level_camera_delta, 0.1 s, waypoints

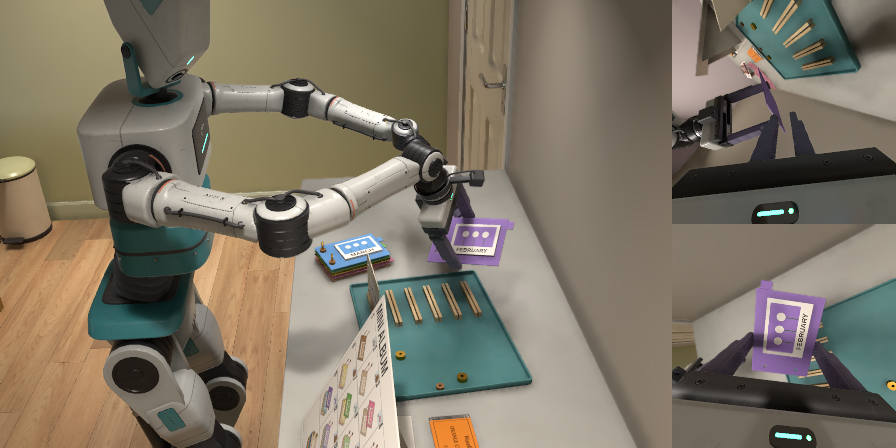R 213 772 1299, 35 86 38, -33 49 -81, 109. L 213 757 1399, 33 32 -89, 51 73 46, 22. Base. Camera 1761, -3 49 87, 100 6 0

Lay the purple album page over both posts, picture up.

R397473536479476503497 L510517501511506491500 B500500500
